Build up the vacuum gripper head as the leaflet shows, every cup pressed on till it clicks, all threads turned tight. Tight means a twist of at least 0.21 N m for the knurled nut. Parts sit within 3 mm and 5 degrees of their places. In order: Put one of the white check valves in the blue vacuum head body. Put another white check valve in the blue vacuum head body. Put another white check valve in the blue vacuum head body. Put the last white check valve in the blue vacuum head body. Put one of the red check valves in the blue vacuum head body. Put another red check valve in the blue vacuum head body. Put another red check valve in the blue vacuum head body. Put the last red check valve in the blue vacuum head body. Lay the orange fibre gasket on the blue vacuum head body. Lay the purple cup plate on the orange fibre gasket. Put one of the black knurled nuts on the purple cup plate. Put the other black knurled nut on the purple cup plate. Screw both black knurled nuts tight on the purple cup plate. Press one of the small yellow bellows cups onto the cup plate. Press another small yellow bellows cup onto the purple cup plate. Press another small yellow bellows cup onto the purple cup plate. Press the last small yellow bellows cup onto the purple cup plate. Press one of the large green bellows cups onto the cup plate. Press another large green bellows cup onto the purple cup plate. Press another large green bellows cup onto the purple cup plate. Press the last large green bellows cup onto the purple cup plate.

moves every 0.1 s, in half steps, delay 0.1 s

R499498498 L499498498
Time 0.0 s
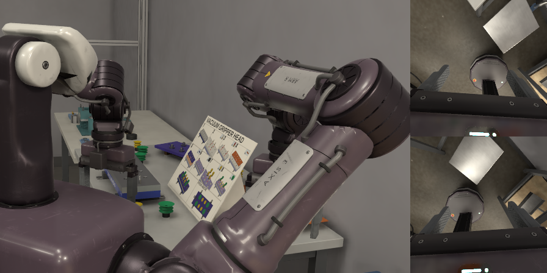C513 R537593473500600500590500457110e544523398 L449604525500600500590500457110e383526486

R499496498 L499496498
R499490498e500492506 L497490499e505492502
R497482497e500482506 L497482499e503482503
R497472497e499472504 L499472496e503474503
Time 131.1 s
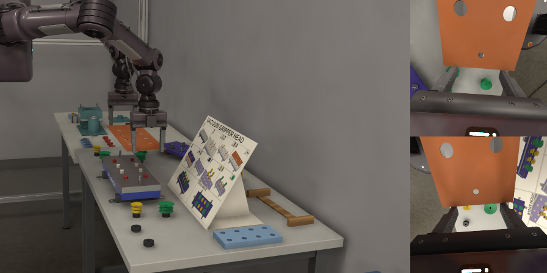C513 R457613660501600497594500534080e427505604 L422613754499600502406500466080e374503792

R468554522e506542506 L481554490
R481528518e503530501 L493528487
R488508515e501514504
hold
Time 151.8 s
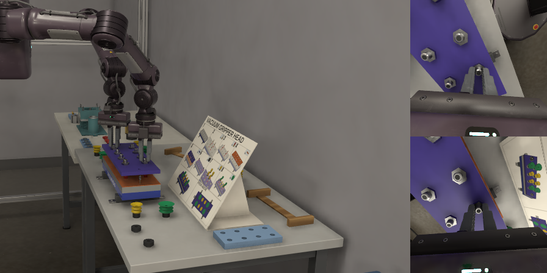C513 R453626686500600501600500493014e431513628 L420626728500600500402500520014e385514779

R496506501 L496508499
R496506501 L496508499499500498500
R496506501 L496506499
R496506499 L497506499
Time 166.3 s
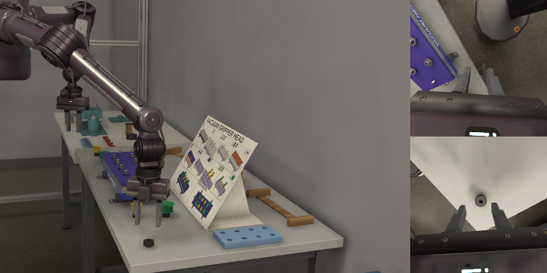C513 R465643588500600500598500483048e409523585 L382613728500600500402500520030e376507792

R502544493
R502546493
R501536496
R499530498
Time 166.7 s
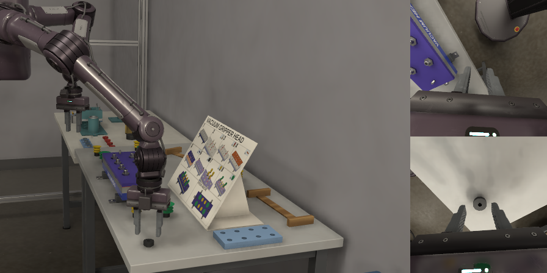C513 R466651587500600500598500482048e411528589 L382613728500600500402500520030e376507792

R498526501
R496514501
hold
hold
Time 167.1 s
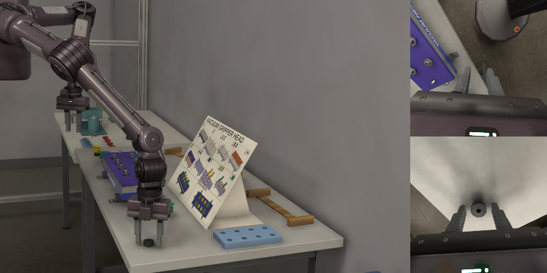C513 R466657586500600500598500483048e413532592 L382613728500600500402500520030e376507792

R496498501500500500472
hold
hold
hold
hold
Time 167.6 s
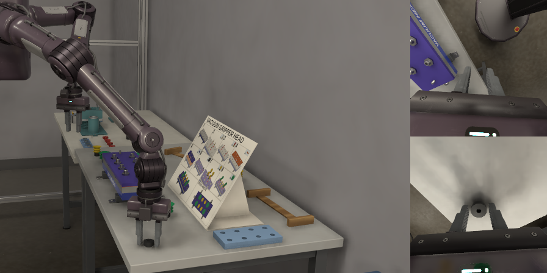C513 R466657586500600500598500483031e413532592 L382613728500600500402500520030e376507792

hold
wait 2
R499476503
R498454505
R492438520
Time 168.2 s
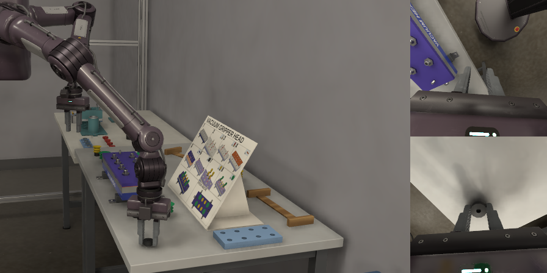C513 R466655587500600500598500483028e412531591 L382613728500600500402500520030e376507792

R485428541e486452473
R479432565
R473444584
R470456596
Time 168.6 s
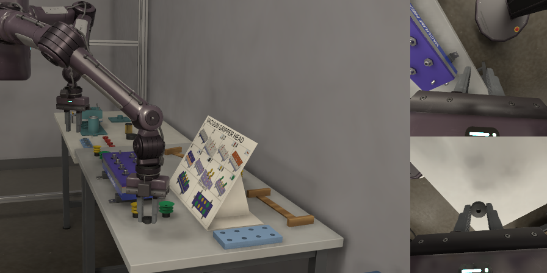C513 R464641595501600500598499483028e408521584 L382613727500600500402500520030e376507792

R472464599
R471470602
R471474602e525494523
R471476602
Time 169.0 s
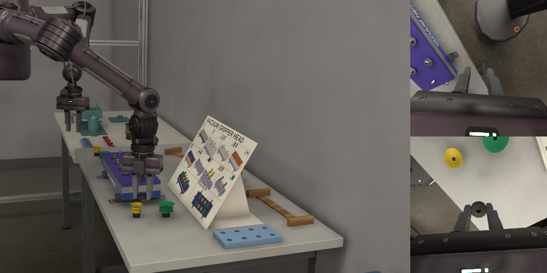C513 R458633617500600500598500482028e408519583 L382613728500600500402500520030e376507792

R471478602
R469480603
R469482603
R469484603e544500557
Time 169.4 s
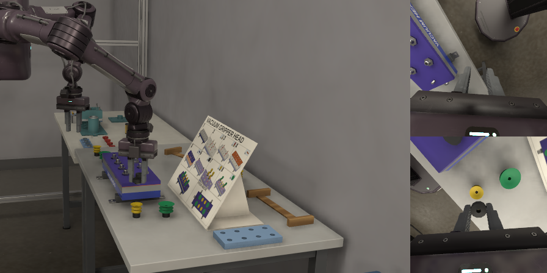C513 R452628639500600500598500482028e414518589 L382613728500600500402500520030e376507792

R469486604
R471484604
R469486603
R469488603
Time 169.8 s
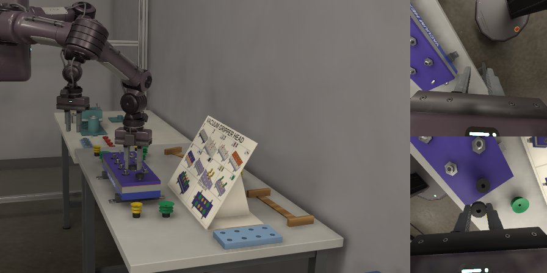C513 R445625662500600500598500482028e422519602 L382613728500600500402500520030e376507792

R471488602
R471488602e527504588
R469488603
R469488603
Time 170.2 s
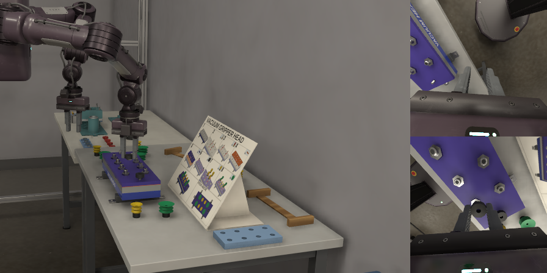C513 R439623685500600500598500482028e429521620 L382613728500600500402500520030e376507792

R469490603
R471490602
R469490604e495504606
R469492603
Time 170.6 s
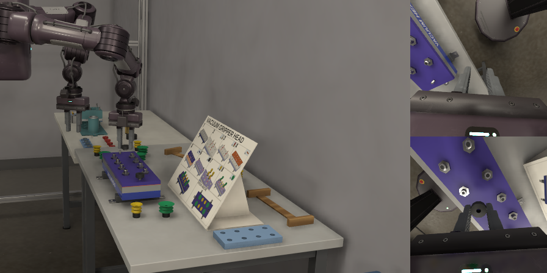C513 R432621708500600500598500482028e431524640 L382613728500600500402500520030e376507792

R471492602
R470496600
R471498597
R476504581
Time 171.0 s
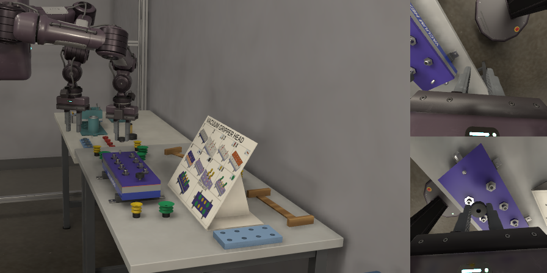C513 R426620732500600500598500482028e426525663 L382613728500600500402500520030e376507792

R481510560
R489506529
R498500505
hold
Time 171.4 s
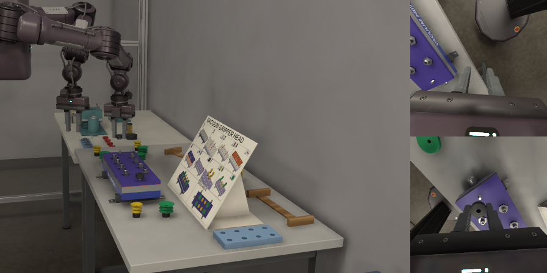C513 R421621746500600500598500483028e419527677 L381613728500600500402500520030e376507792

hold
hold
hold
R497498497
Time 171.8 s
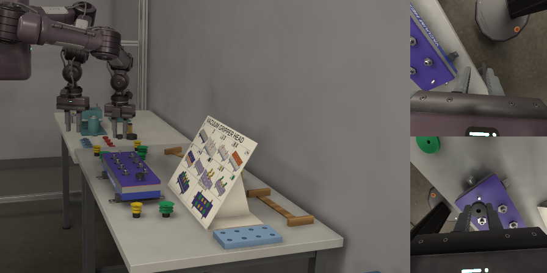C513 R422621746500600500598500482028e419527676 L382613728500600500402500520030e376507792

R498500494
hold
hold
hold
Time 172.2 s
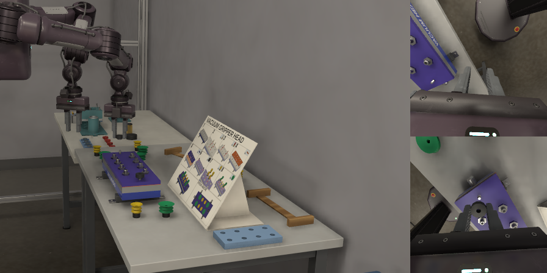C513 R422621745500600500598500482028e420527676 L381613728500600500402500520030e376507792

hold
R499518496
R499538496
R501544496
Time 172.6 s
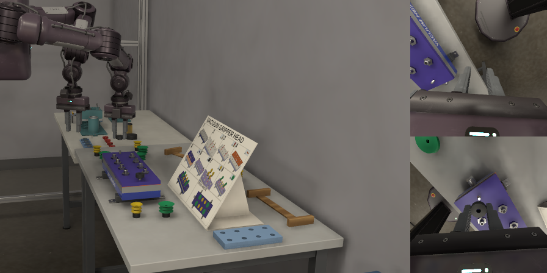C513 R422623745500600500598500482028e419528676 L382613728500600500402500520030e376507792

R501536497500502500500e487514517
R499520496
R499504498
hold
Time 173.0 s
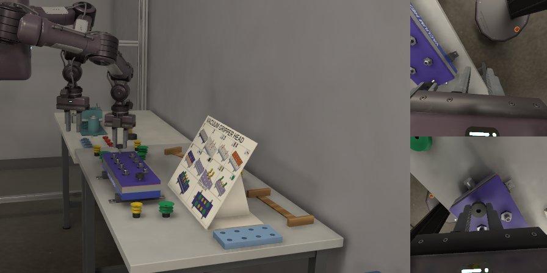C513 R422631745500600500598500482028e417531678 L382613728500600500402500520030e376507792

hold
hold
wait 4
R498498494
R498500494502498499500
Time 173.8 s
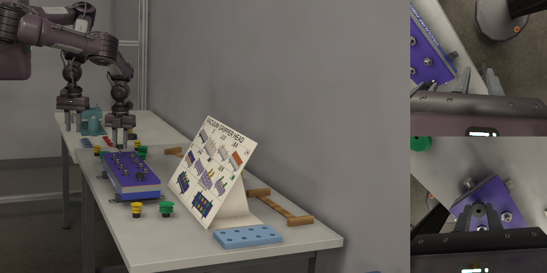C513 R422631745500600500598500482028e417531678 L382613728500600500402500520030e376507792

R497502497
R497506499
R499510498
R499510496
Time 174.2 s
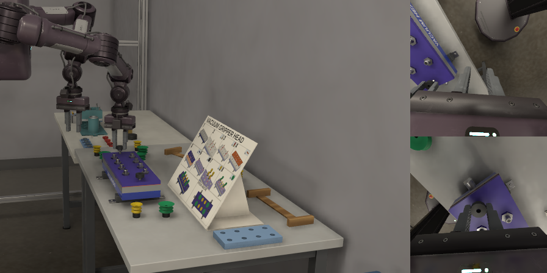C513 R422633745500600500598500483028e417532678 L382613728500600500402500520030e376507792

R499510496
R499510496
R499508496
hold
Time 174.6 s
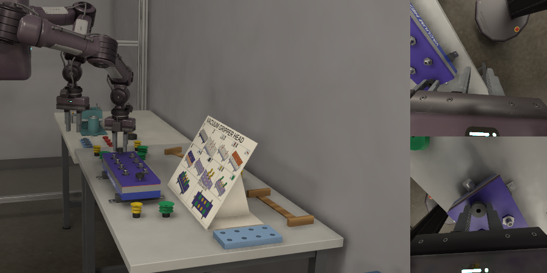C513 R422635745500600500598500483028e416533678 L382613728500600500402500520030e376507792

R498504494499500498500
hold
hold
R499498498500500500500
R499498498500500500490
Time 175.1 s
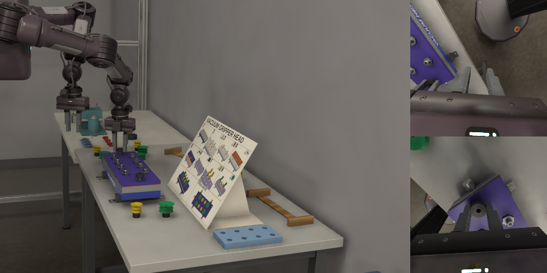C513 R422635745500600500598500483028e416533679 L382613728500600500402500520030e376507792

hold
hold
R499498496500500500512
hold
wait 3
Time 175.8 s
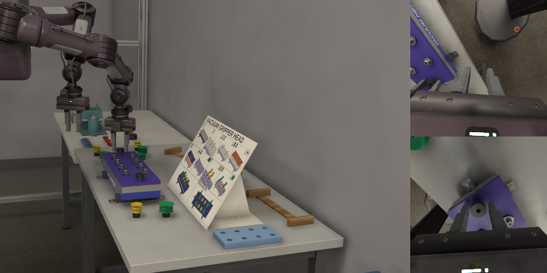C513 R423635745500600500598500483040e416533679 L382613728500600500402500520030e376507792

hold
R499492496 L504496505500490500514
R499474496 L520486525500466500500
R508460493500492500500 L535476545500442500500
R535460485500474500500 L542472559500426500500
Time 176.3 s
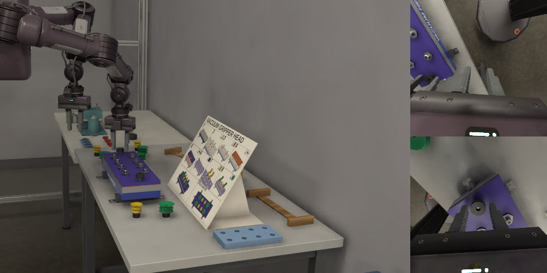C513 R423632745500600500598500483040e417532678 L384611731500600500400500508030e374507794

R562464478500456500504 L547470566500416500500e450484543
R585466470500442500500 L550468567500414500500
R593466464500432500500 L548468563502418499500
R591462459500426500500 L543472555502428499500
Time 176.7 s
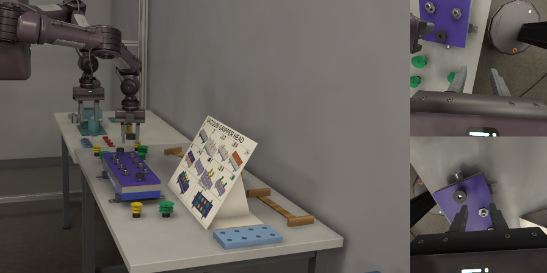C513 R435624741500600500599500514040e421525675 L394605746500600499414500449044e363504804

R577452455500420500500e510448488 L529478540500446500500
R551438452502416499500 L513488519500474500500e494494502
R522424450500414500500
R498416446500414500500
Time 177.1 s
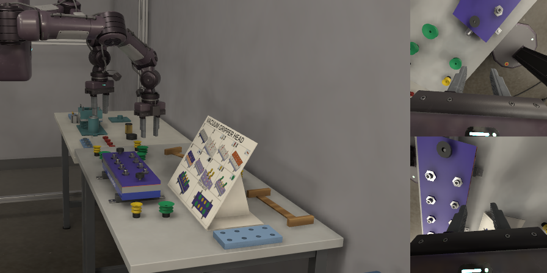C513 R453614733500600501573500568044e425512669 L401601755500600500442500419044e357503807

R479412446500414500500
R467410448500418500500
R457410452500424500500
R453410453500426500500
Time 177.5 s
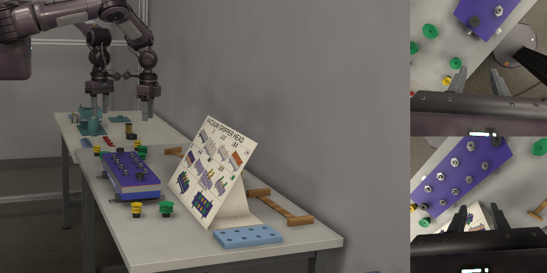C513 R450595721500600501516499599044e427493656 L401600755500600500441500419044e358502807

R456414454498428501500
R460424459498436501500
R470442470498452501500
R484472485498476501500
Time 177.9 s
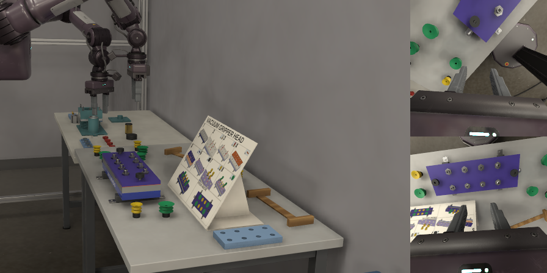C513 R441576712500600501463500593044e422477643 L401601755500600500441500419044e358502807

hold
R500500500501500502500
hold
hold
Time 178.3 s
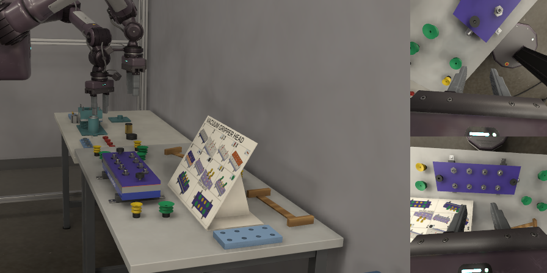C513 R439573710500600500453500588044e421475641 L401601755500600500441500419044e358502807

hold
hold
R497498497 L496498495
hold
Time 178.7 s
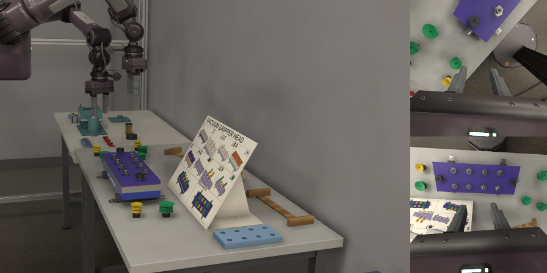C513 R439573710499600500453499588044e421475641 L401601755500600500441500419044e358502807

R497498499 L499498496
hold
hold
hold
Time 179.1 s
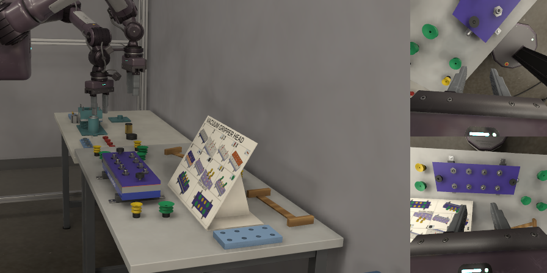C513 R439572710499600500453499588044e421475641 L401600754500600500441500419044e358502807

B505495500
B514486501
B525477502
B531471502
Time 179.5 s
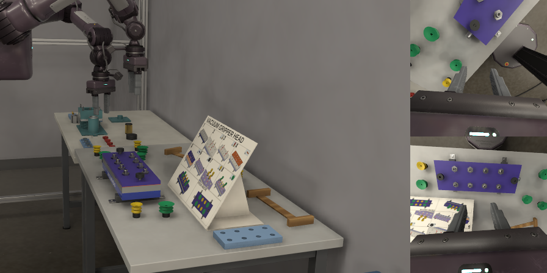C513 R442572709500600500453500588044e424475640 L404600753501600500441500419044e361502805

B532470502
R502502495 B527474502
B518482501
hold
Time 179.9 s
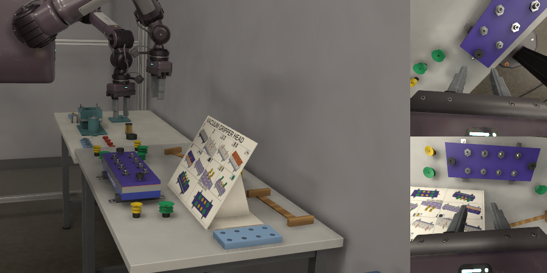C513 R463574700498600501453499588044e442475633 L424601745500600500442500419044e378502798

hold
hold
hold
hold
